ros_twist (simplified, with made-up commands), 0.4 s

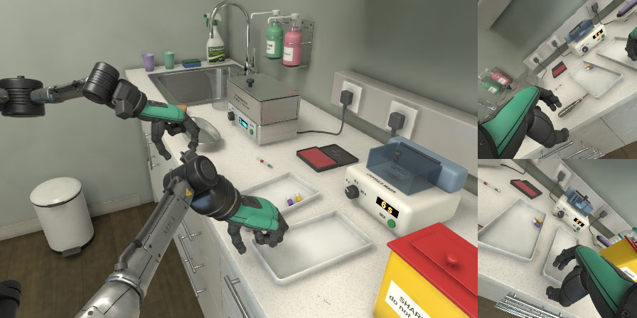R 591 -112 33, 7 2 -100, 100 -6 7, 42, tips 15 18 124, 24 75 125, 7 76 125, -10 41 63, -22 39 57. L 523 152 121, 17 2 -98, -98 -2 -17, 44, tips 15 -17 124, 23 -76 125, 6 -76 125, -10 -41 66, -21 -39 60. Camera 370 -528 491, 35 79 -50, 91 -41 -1

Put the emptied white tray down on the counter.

right_twist: {linear: {x: -0.050, y: -0.015, z: 0.130}, angular: {x: 0.00, y: 0.00, z: 0.00}}
right_gripper: {position: 0.044}
right_thumb: {thumb_x: 0.000, thumb_y: 0.000, thumb_z: 0.000}
right_index: {index_x: 0.000, index_y: 0.000, index_z: 0.000}
right_middle: {middle_x: 0.000, middle_y: 0.000, middle_z: 0.000}
right_ring: {ring_x: 0.000, ring_y: 0.000, ring_z: 0.000}
right_little: {little_x: 0.000, little_y: 0.000, little_z: 0.000}
left_twist: {linear: {x: 0.000, y: 0.000, z: 0.000}, angular: {x: 0.00, y: 0.00, z: 0.00}}
left_gripper: {position: 0.044}
left_thumb: {thumb_x: 0.000, thumb_y: 0.000, thumb_z: 0.000}
left_index: {index_x: 0.000, index_y: 0.000, index_z: 0.000}
left_middle: {middle_x: 0.000, middle_y: 0.000, middle_z: 0.000}
left_ring: {ring_x: 0.000, ring_y: 0.000, ring_z: 0.000}
left_little: {little_x: 0.000, little_y: 0.000, little_z: 0.000}
